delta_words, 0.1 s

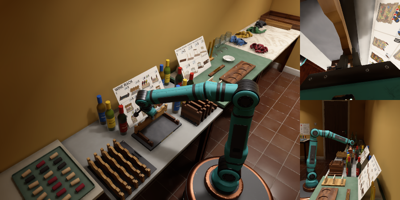R 23 998 1024, 24 94 25, -72 0 69, 14. Base. Camera 1085, 1 64 77, 100 -1 0

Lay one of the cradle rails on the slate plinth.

R down 16 near 1 tipaway 0 close 14 B500500500
